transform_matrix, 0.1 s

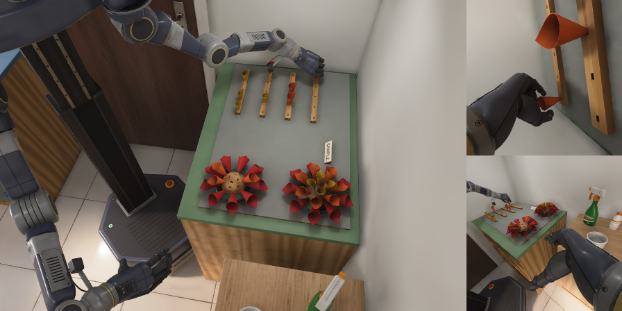R 501 -122 174, -55 42 -72, 52 85 10, 96, tips 15 -12 123, 21 106 124, 4 106 125, -13 107 122, -28 104 102. L 262 845 66, 7 75 -66, -99 11 2, 22, tips 15 -21 124, 15 -73 125, 6 -43 74, -10 -40 66, -21 -39 60. Base. Camera 899 -103 1066, -45 34 -83, 65 76 -5
right matrix: -0.650 0.520 -0.554 0.501 0.320 0.849 0.421 -0.122 0.689 0.096 -0.718 0.174; gripper: 0.096; thumb: 0.015 -0.012 0.123; index: 0.021 0.106 0.124; middle: 0.004 0.106 0.125; ring: -0.013 0.107 0.122; little: -0.028 0.104 0.102
left matrix: -0.086 -0.994 0.065 0.262 -0.655 0.105 0.748 0.845 -0.751 0.021 -0.660 0.066; gripper: 0.022; thumb: 0.015 -0.021 0.124; index: 0.015 -0.073 0.125; middle: 0.006 -0.043 0.074; ring: -0.010 -0.040 0.066; little: -0.021 -0.039 0.060
base: 0.000 0.000 0.000

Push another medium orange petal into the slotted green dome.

right matrix: -0.650 0.520 -0.554 0.501 0.319 0.848 0.422 -0.122 0.690 0.098 -0.717 0.174
left matrix: -0.086 -0.994 0.065 0.261 -0.655 0.105 0.748 0.845 -0.751 0.022 -0.660 0.066; gripper: 0.000; thumb: 0.015 -0.032 0.124; index: 0.015 -0.062 0.125; middle: 0.007 -0.043 0.074; ring: -0.010 -0.040 0.065; little: -0.021 -0.039 0.059
